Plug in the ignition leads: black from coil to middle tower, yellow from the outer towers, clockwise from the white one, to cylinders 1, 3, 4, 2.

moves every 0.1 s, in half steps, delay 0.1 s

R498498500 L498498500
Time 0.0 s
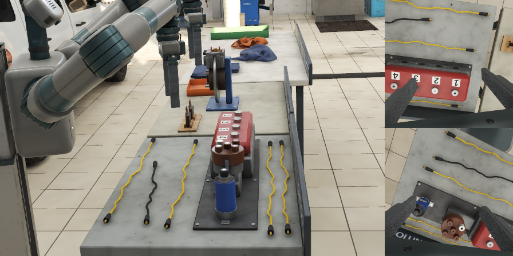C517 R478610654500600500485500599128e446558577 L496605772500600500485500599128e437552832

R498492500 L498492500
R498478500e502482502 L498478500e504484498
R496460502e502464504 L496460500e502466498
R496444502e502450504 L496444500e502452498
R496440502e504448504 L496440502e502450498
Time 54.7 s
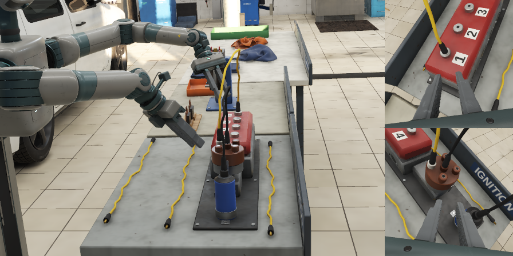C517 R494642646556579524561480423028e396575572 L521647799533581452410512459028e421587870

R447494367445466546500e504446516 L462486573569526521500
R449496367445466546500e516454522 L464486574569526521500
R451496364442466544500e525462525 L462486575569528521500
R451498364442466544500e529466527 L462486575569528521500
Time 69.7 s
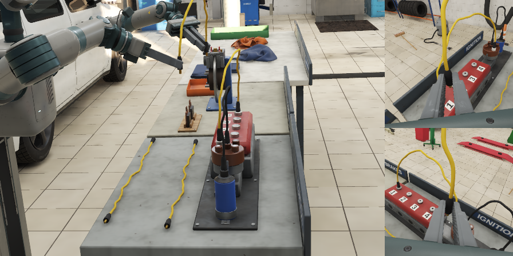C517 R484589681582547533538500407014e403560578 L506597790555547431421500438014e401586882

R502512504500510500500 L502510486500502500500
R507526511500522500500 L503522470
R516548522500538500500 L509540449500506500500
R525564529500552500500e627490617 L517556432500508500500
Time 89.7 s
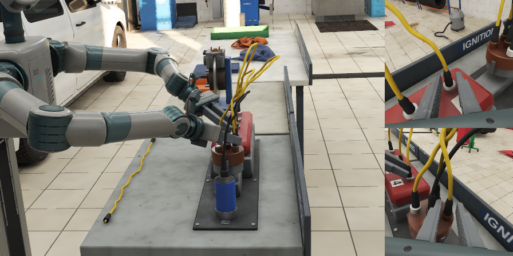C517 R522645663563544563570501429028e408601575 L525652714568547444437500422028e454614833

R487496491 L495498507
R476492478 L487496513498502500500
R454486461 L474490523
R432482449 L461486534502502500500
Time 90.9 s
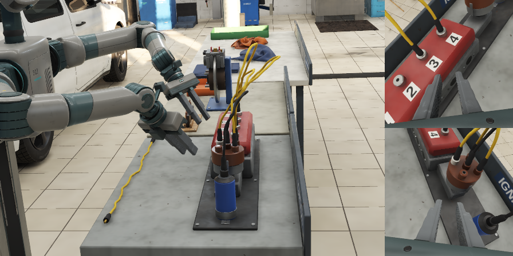C517 R486648648543578546581490442028e390589565 L498653745548577458421517442028e443589853

R378538489443480528500 L401526623561530526500e474446519
R378540491443480530500 L401528623561528526500e479454514
R381542493443480530500 L400530621561528526500
R381544495441480530500 L401532623561528526500
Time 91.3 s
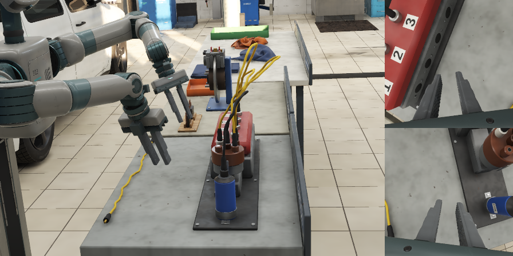C517 R463655646523595518589486457028e394581568 L480659768529594484409522466028e436578858

R381548495441480529500 L402536621561530526500
R383550495443480528500e598472566 L404540621561530526500e505486491
R387554496443480528500 L404546619561530524500e514494484
R391558496443482528500 L408548617559528524500e520500480
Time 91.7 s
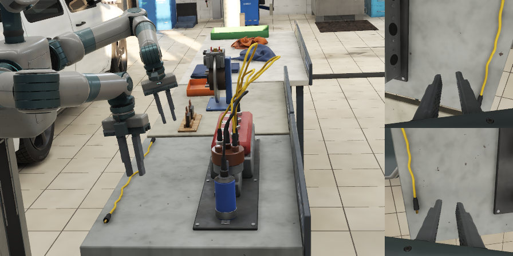C517 R444664646507599488595489472028e409576577 L464665788515598514402517490028e435576858

R403562496446482526500 L415552608557526522500
R415564499452484523500 L426556594552524521500
R437560499460486520500 L442558575544520517500
R454554499468488518500 L455556553536516514500
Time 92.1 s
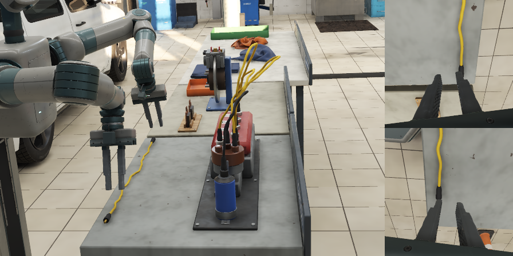C517 R430673645498593462598495483028e424578590 L452674803509592538400507506028e438578856

R472544499479492510500 L471546533523512510500
R482536500488496505500 L482536518513506505500
R490522499 L491520507
hold
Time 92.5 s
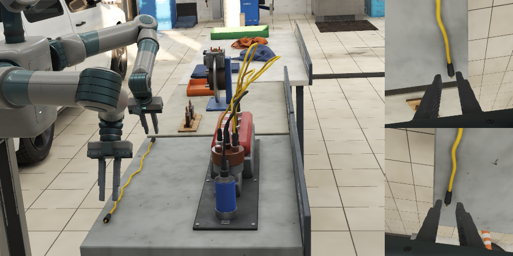C517 R426681645494587451599500487028e435585602 L448682809507587549401500513028e444583851

L498502500
R498500500
hold
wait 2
L498498498
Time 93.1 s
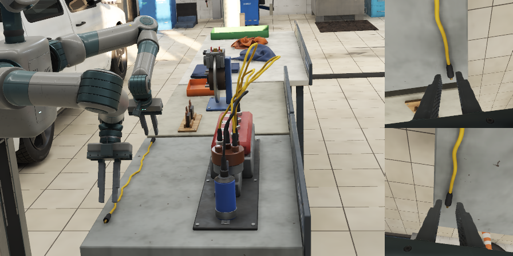C517 R425682645494587451599500487028e435587602 L447683809507587550401500513028e444585851

R498500498 L498498496
hold
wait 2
R497508492 L496506504
R497518486 L497514510e495518509
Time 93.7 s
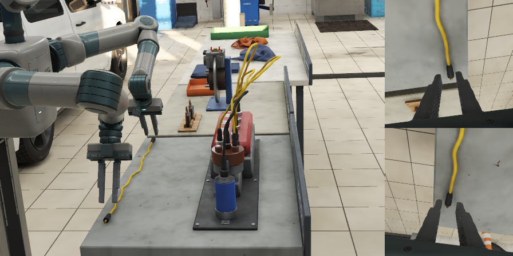C517 R425682645494587451599500487028e435587602 L447683809507587549401500513028e444585850

R496530478 L496526519500502500500e486536520
R495536476 L498532520e484538522
R496536478 L498534520e486534518
R496530482 L500526516
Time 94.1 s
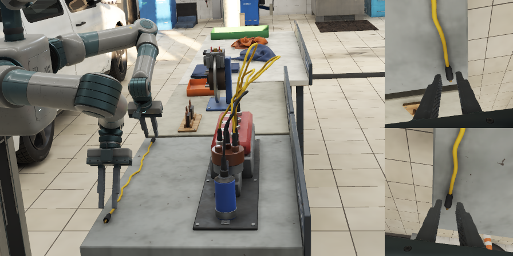C517 R425687642493587451599500487028e434591599 L447687812507587550401500513028e442590854

R497520486 L499520512
R497516488 L499514510
R497510492 L499510506
R497508494 L498506504
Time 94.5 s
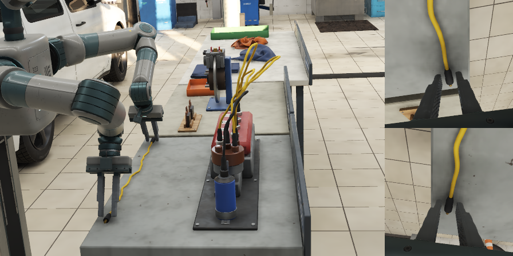C517 R425691639494587451599500487028e433592598 L447691814507587549401500514028e441592855

L498504502
hold
hold
hold
